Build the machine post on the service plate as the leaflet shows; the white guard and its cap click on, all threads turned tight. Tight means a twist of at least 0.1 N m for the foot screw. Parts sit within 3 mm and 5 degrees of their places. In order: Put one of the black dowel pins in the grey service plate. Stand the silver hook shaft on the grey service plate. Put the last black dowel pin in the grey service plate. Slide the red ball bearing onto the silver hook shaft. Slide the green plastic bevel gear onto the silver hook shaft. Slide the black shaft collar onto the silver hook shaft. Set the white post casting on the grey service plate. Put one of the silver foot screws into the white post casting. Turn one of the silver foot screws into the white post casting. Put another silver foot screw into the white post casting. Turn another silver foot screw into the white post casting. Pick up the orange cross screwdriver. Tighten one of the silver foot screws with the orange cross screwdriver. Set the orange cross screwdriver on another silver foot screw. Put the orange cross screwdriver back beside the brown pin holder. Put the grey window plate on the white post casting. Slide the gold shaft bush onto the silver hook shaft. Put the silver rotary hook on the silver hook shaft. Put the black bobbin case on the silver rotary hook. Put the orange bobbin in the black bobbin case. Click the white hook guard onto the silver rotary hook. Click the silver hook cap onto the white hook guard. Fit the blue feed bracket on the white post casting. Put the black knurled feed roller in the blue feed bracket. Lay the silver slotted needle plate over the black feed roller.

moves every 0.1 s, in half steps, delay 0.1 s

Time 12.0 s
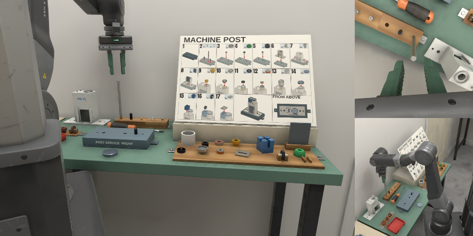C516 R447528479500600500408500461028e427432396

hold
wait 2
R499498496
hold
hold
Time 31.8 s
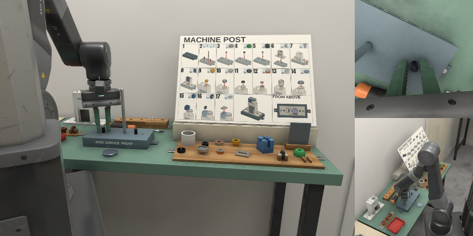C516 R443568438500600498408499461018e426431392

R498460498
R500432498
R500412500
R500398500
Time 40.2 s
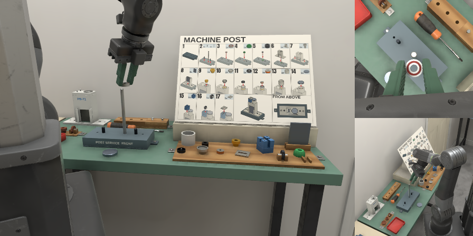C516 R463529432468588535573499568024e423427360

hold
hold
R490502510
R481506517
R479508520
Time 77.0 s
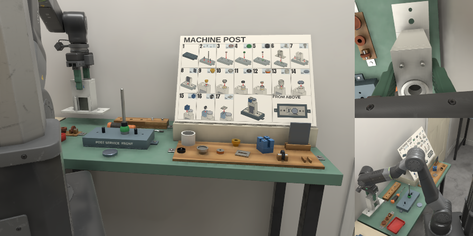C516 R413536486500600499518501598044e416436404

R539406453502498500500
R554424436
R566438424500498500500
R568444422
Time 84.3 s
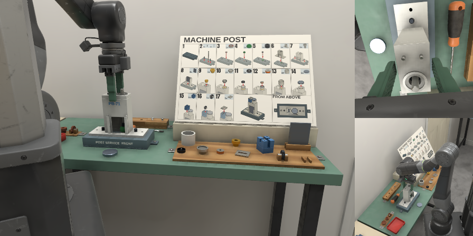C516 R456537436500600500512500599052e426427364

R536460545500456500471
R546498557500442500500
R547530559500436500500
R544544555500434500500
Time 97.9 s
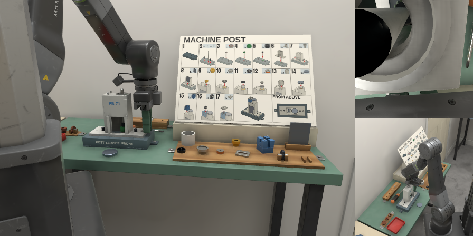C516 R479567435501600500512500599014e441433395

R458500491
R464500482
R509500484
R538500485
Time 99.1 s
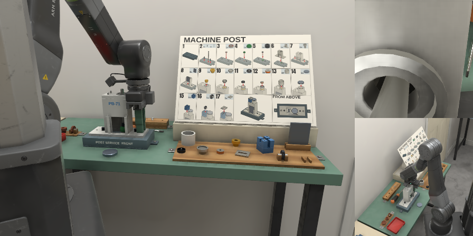C516 R473567434501600499512501599014e438433394

hold
R499500496
R501500484
R521500480
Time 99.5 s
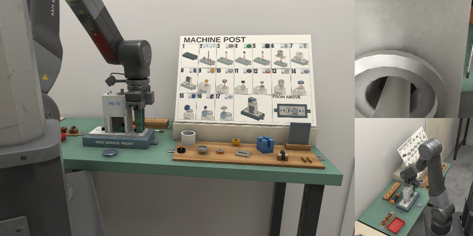C516 R473567434501600500512500599014e438432393

R538500485
R532500499
R513500514
R483500519
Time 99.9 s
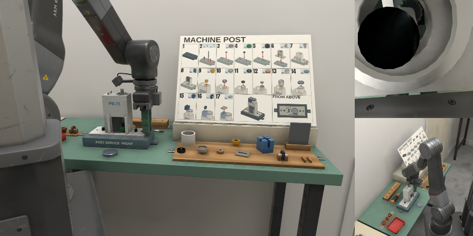C516 R479567434500600500512500599013e441433395

R461500509
R460500491
R464500478
R486500476
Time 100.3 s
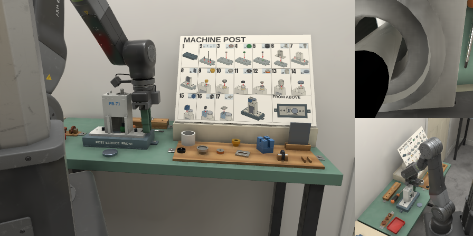C516 R476567433503600500512499599014e438432393

R522500488
R531502501
R514502512
R488500512
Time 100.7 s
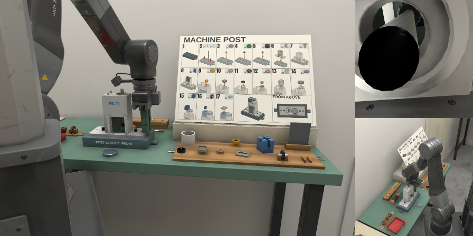C516 R479567434500600500512500599013e441433395

R470498503500500500504
R469498495
R479496497
hold
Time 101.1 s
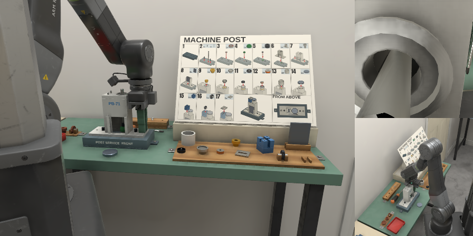C516 R474566434501600500512500599017e439432393

hold
hold
hold
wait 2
R498482498
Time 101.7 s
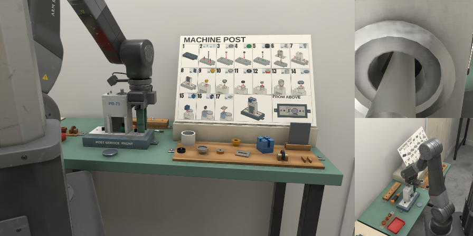C516 R475566434500600500512500599017e439432393

R498462500
R498442511500488500500
R500434524500474500506
R501454542500456500500
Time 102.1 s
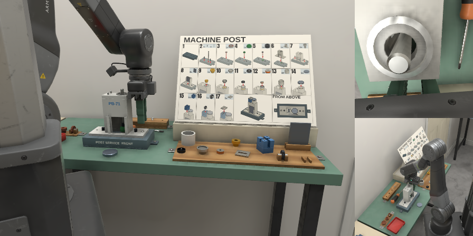C516 R475556436500600500503500600017e435430386

R504484558500442500500
R505504564500436500500
R504510558500434498500
R503510552500434498500
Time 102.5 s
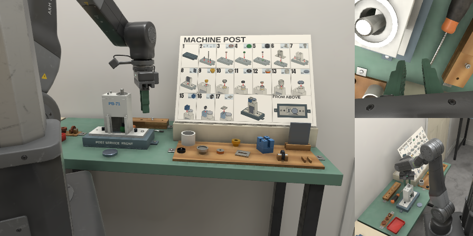C516 R476555449501600500459500591023e437432393

R503510552500434500500
R503510552500434500500
R503512552500434500500
R503512554500434500500
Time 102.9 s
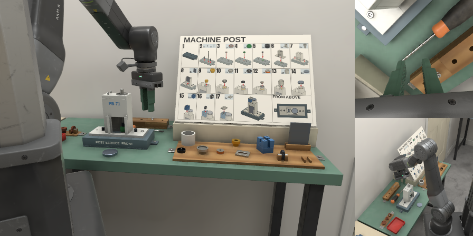C516 R477557460501600500421500561023e439436403

R503512556500434500500
R502512559500440500500
R501514557502448500500
R503518540502464500500
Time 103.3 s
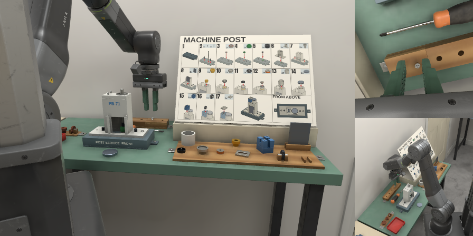C516 R478560473500600500402500521023e441441413

R502518522500480500500
R499510508
R498504502
R500498498502500500500
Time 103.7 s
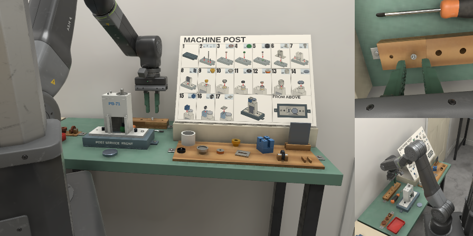C516 R478563476500600500401500512023e442443417

R500498498
hold
R498502498
R499514496
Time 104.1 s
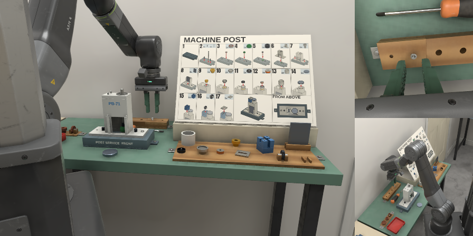C516 R478563476500600500401500512023e442443416

R499526496
R500526498
R500520498
R500510498
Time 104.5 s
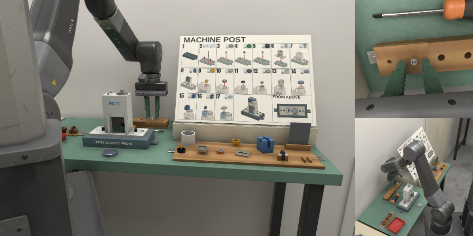C516 R478568476500600500401500512023e443445419

hold
hold
R500498498500500500477
hold
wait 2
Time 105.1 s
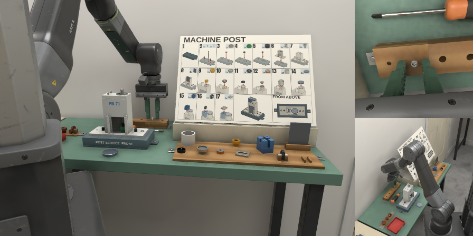C516 R478569476500600500401500512015e443445420

hold
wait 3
R498484498
R495466497500498498500
R484452489500490498500
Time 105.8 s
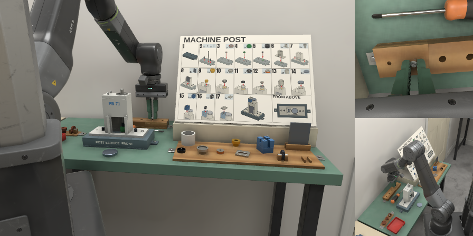C516 R478567476500600500401500512010e442444418

R467450475500476500500
R444460459500458500500
R426476446500442500500
R420486445500432500500
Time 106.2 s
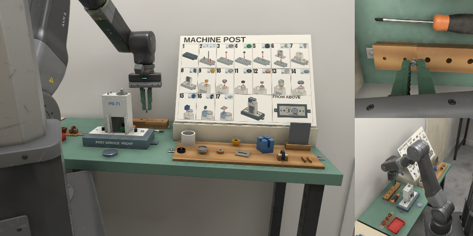C516 R469558470501600500401501489010e436437407

R426490448500430500500
R430492449498430500500
R431492451498430500500
R431492453498430500500
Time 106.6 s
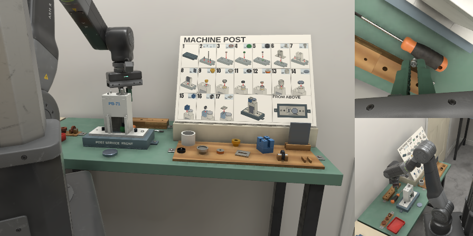C516 R454556459501600501419501441010e429432396

R431490451500430502500
R426490448500430502500
R424492446500432500500
R424502446498440500500
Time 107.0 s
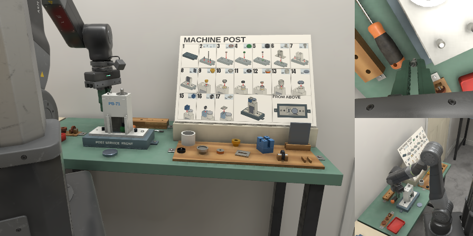C516 R438554449501600501459501409010e424429383

R433512453498452500500
R458522471500472502500
R484528491500490502500
R498522498
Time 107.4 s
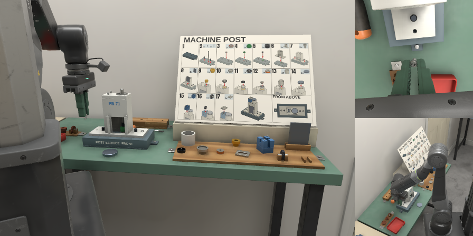C516 R427558440500600501488501401010e422429381

R500508500500500500500
hold
hold
R511502496500488500500
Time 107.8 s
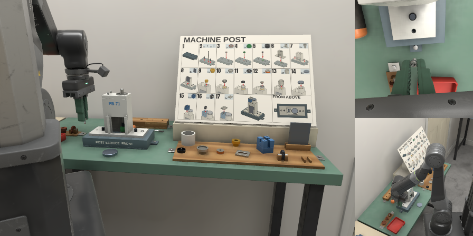C516 R427559441500600501488501401010e422429382

R525506494500476500500
R535508492500462500500
R537508492500454498500
R531512493500458498500
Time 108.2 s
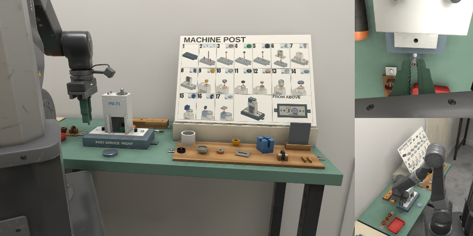C516 R432561439500600501509501400010e423429383

R523516494500466500500
R511516496500482500500
R504512497
R500512500
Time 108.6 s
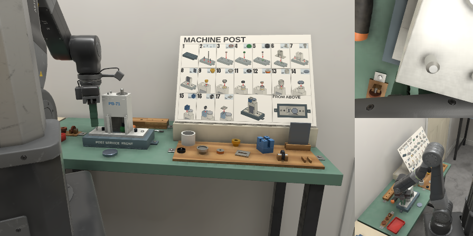C516 R437564438500600500528500404010e424430387

R500510500
R500510500
R500510498
hold
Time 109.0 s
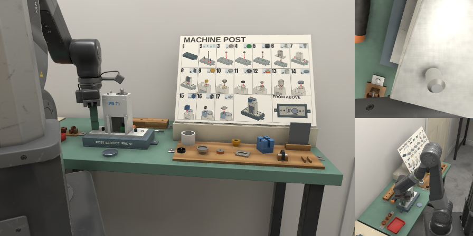C516 R437566438500600501528500404010e424430389

R499500504502498500500
R498500502
hold
R498500502500506500500
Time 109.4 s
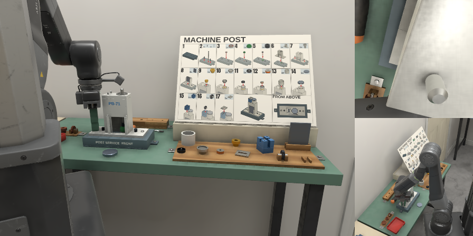C516 R437567438500600500529500404010e424430390

R499500504500532500500
R499500504500560500500
R499500504502572500500
R501500504502576500500
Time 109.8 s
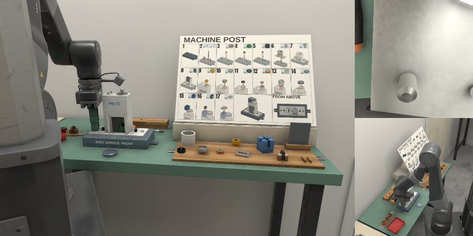C516 R437567438500600500500500400010e423431390

R501500504502578500500
R501500504500572502510
R501500504500544502505
R500500502500516500500
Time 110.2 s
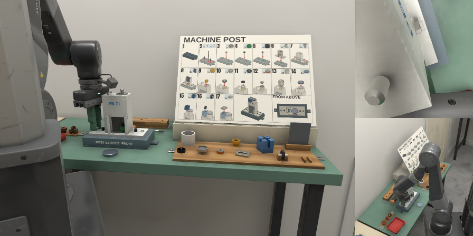C516 R437567439500600500450500413010e424431390

hold
R500500498500496500500
R503500495500476500500
R507500493500456500500
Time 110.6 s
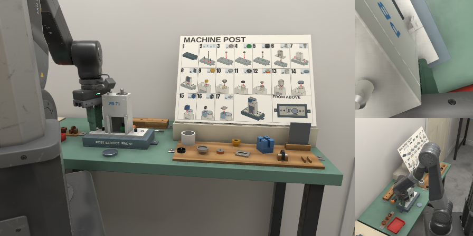C516 R437567439500600500450500413015e424431390

R509498494500444500500
R508498497500446500500
R507498505502466500500
R502500510
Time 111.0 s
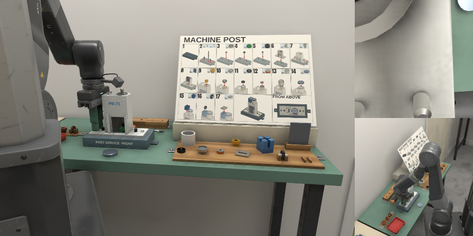C516 R439567439500600500485500401015e424431390

R480500512
R461500511500500500497
R465498500
R485498486502502500497
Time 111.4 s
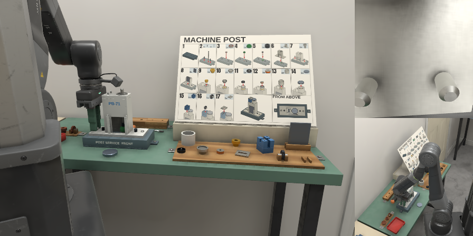C516 R434567440500600500488500401015e423431390

R517500479
R536500488
R537500504
R520500513
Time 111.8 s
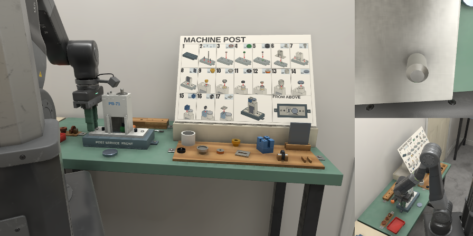C516 R437567438500600501487501401013e424430389

R485500517
R462500513
R466498502
R486498488
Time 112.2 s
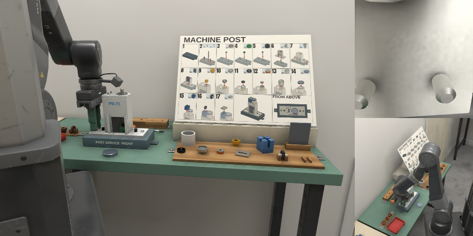C516 R434567439501600500487500401013e423431390

R517500479
R536500488
R537500504
R516500513
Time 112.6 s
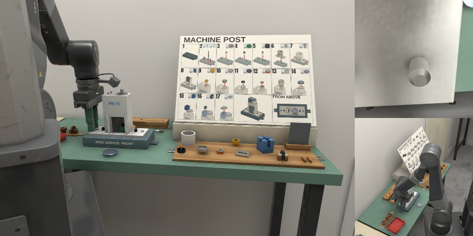C516 R438567438500600501487501401013e424430389

R483500517
R462500513
R466500502
R484500489
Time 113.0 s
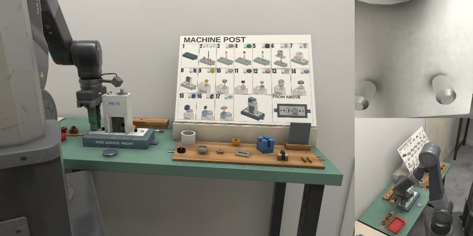C516 R435567439500600500487500401013e423431390

R515500481
R536500488
R537500504
R520500513
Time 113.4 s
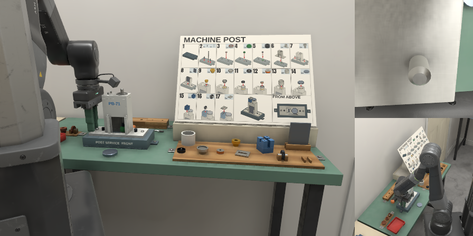C516 R437567438500600501487501401014e424430389

R500500498500500500500
hold
hold
hold
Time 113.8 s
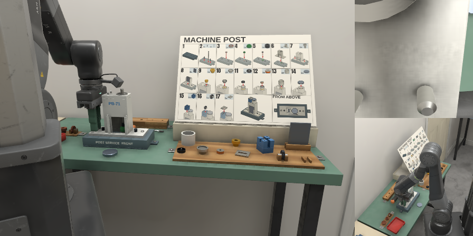C516 R437567438499600501487501401013e424430389

hold
R507498503
R508498511498500498500
R490500512
R467500510
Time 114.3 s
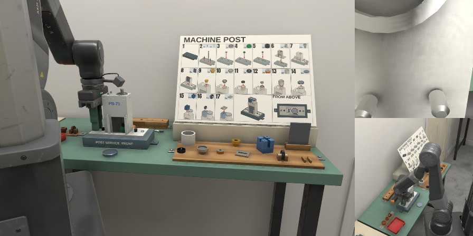C516 R437567439500600499487499401014e424431390

R469498499
R488498488
R515500483
R533500490
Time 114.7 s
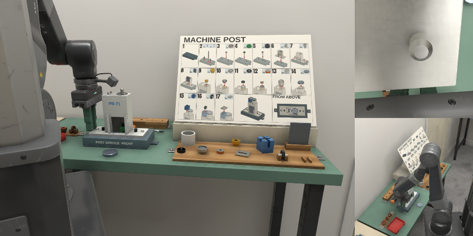C516 R434567438500600501487501401013e423430389

R533500503
R516500509
R484498513
R463498510
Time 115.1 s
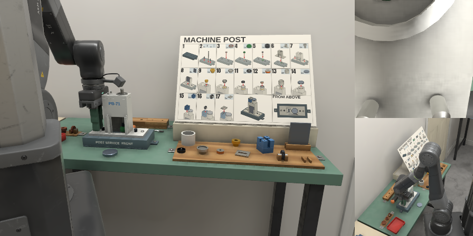C516 R437567439500600499487499401014e424431390

R467498499
R488500488
R517500483
R535500490
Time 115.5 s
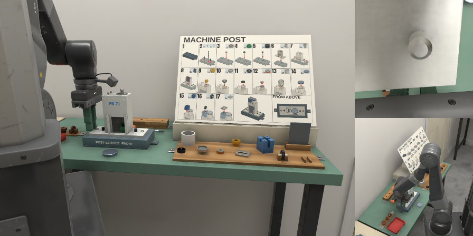C516 R434567438500600501487501401013e423430389

R533498503
R516498509
R484498513
R465500510
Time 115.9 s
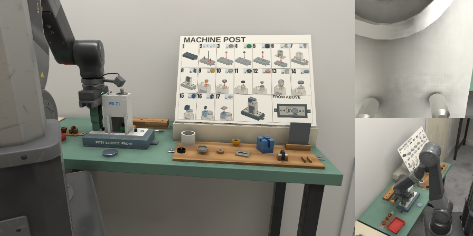C516 R437567439500600499487499401013e424431390

R469500499
R488500488
R515500483
R535498490
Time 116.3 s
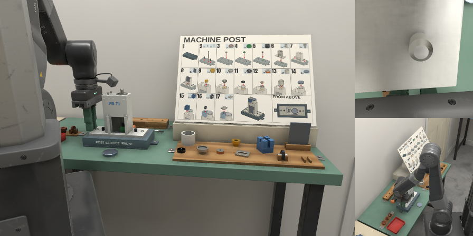C516 R434567438500600501487501401013e423430389

R533498503
R516498509
R484500515
R465500510
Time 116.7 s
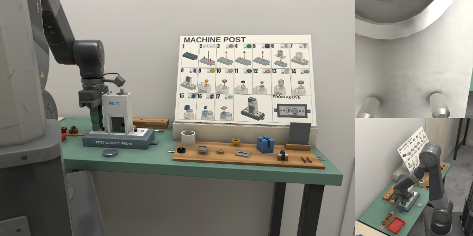C516 R437566439500600499487499401014e424431390

R469500499
R486500488
R512500486
R528500495500500500504
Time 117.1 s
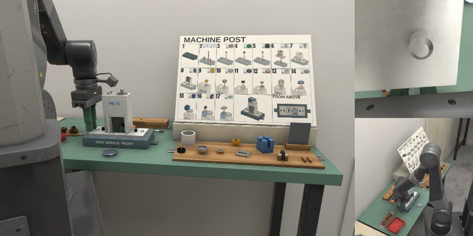C516 R434567438500600500487500401013e423430389

R527498502
R514498500
hold
hold
